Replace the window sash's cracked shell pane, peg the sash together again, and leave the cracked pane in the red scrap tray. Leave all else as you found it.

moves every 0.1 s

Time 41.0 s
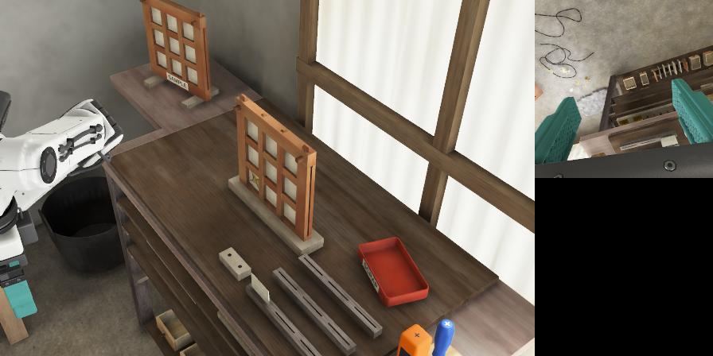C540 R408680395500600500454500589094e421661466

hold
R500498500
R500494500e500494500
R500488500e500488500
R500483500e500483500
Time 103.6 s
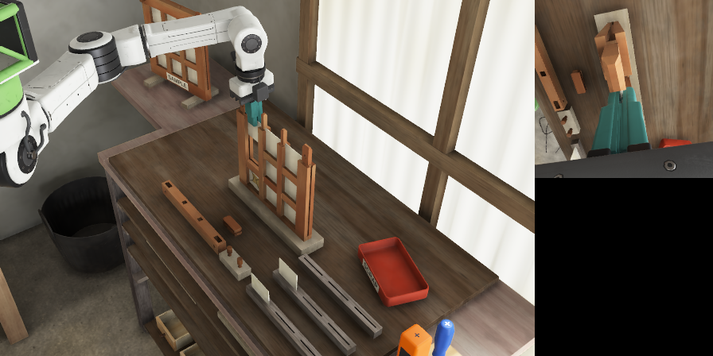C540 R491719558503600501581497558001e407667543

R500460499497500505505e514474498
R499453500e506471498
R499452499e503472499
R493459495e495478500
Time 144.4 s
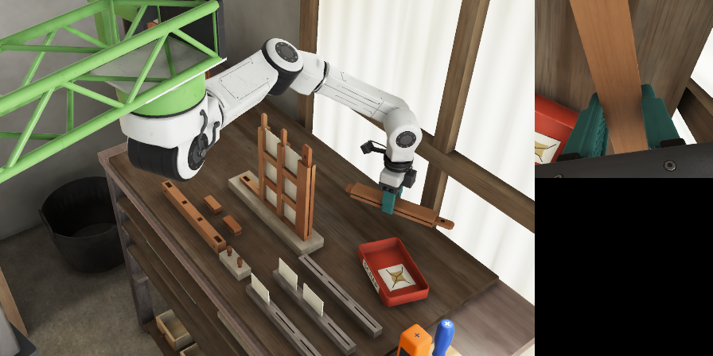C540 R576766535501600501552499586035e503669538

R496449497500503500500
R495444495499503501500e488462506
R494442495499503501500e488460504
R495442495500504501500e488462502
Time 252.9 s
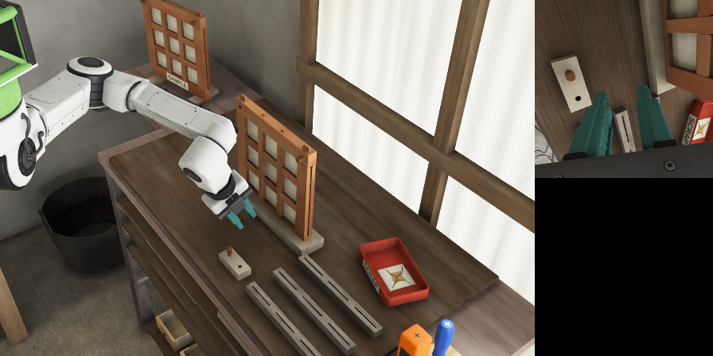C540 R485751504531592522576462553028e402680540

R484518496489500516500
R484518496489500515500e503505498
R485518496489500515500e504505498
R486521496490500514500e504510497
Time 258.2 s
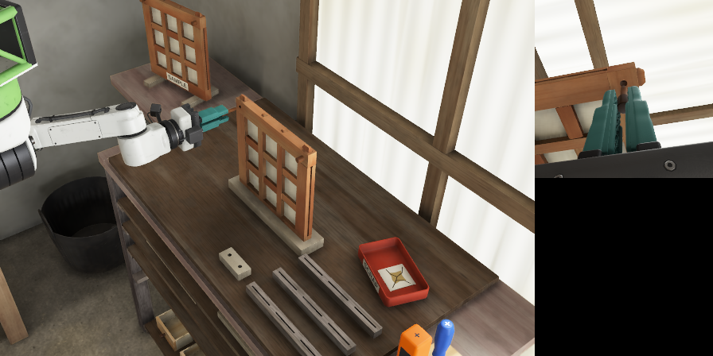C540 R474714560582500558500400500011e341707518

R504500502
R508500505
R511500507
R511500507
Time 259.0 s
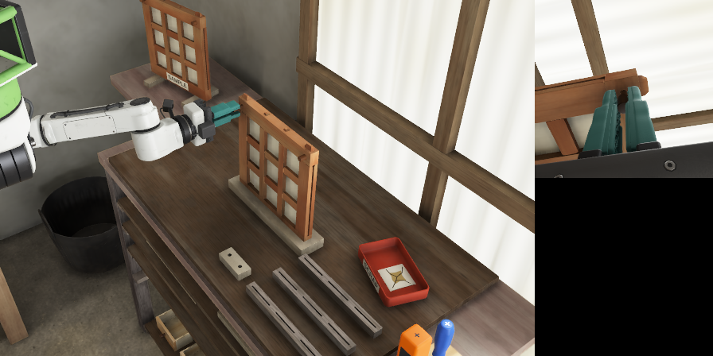C540 R480714565582499558500400500011e348706522

R512500508
R511500507
hold
hold
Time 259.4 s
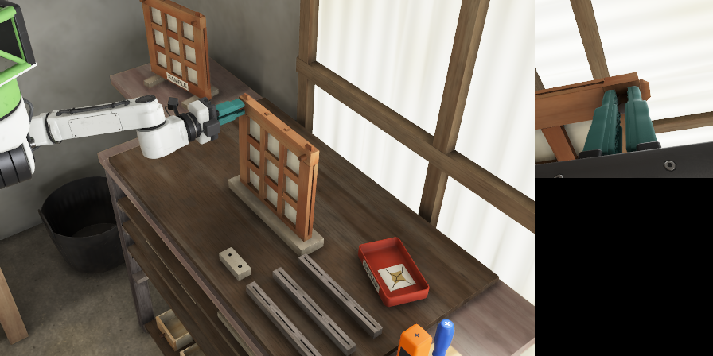C540 R483714567582500558500400500011e351706524

R502500501
R499500499e500496502
R498500498e497497501
R497500497
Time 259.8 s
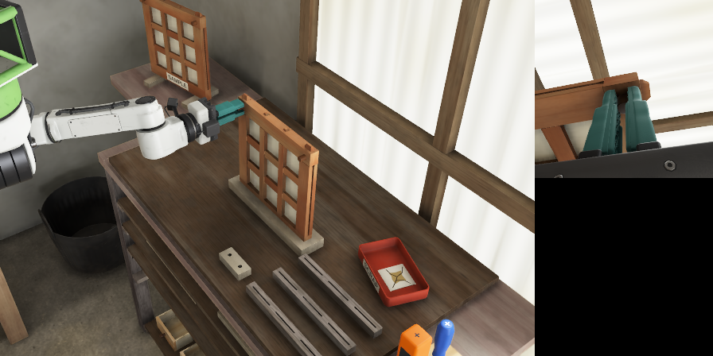C540 R483714567582499558500400499011e351705524

R497500497
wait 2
R500500499
hold
R500500499500500500517
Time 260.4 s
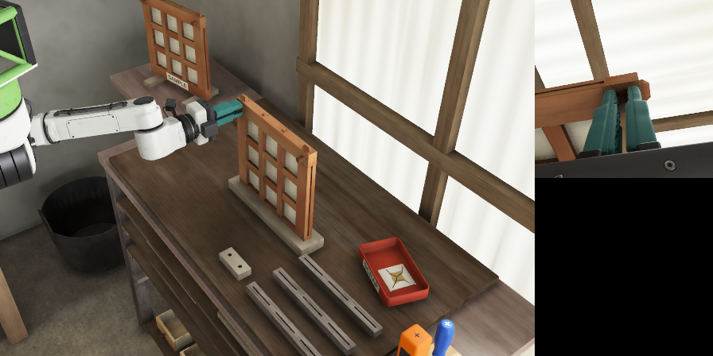C540 R482714566582500558500400500011e350705524

hold
hold
hold
hold
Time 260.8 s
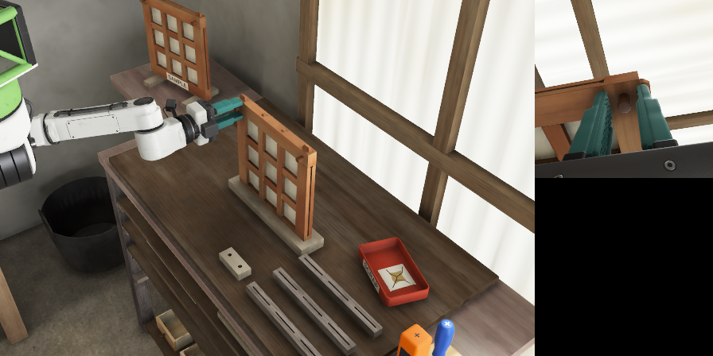C540 R482714566582500558500400500028e350706524

hold
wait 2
R494499496
R488499492
R479499485
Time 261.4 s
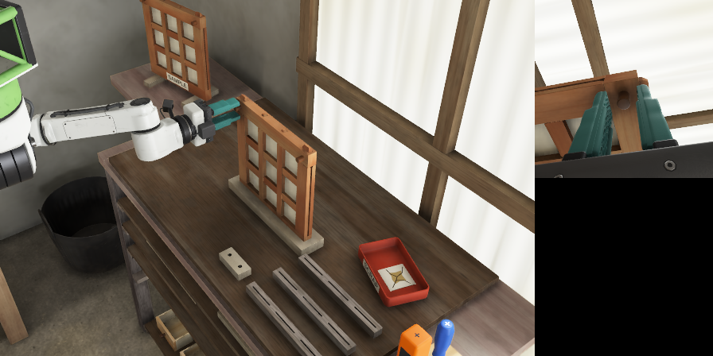C540 R480714565582500558500400500028e348706523

R473499481499500501500
R469497478
R469496478498500502500
R476497482
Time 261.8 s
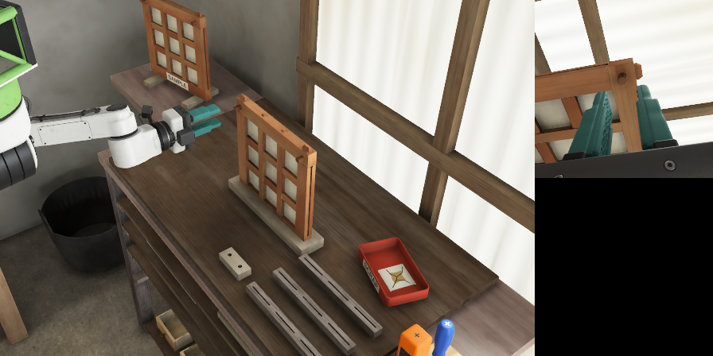C540 R468713556582502558501400501028e335704516

R484497489499500502500
R493498495
hold
R500500500
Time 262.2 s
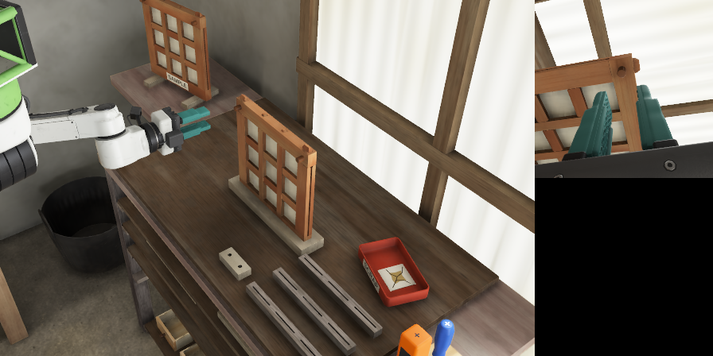C540 R463712553581504558503400502028e331701514

hold
hold
hold
hold
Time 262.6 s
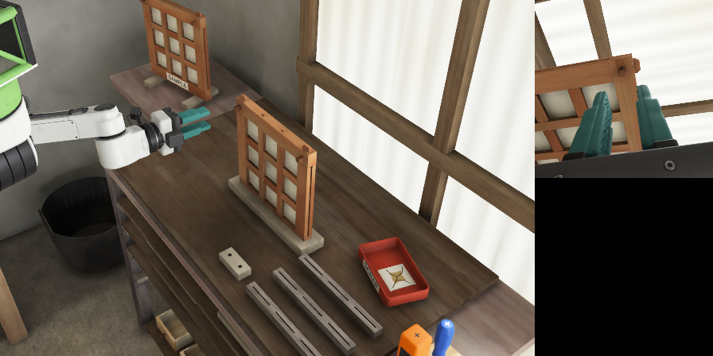C540 R463713553581504558503400502028e331701514

hold
hold
hold
hold
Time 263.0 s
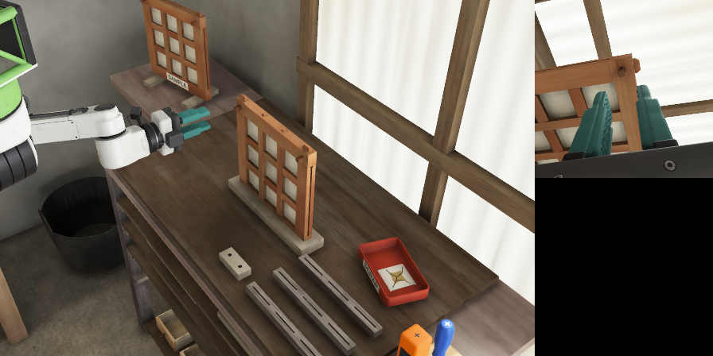C540 R463713553581504558503400502028e331701514

done
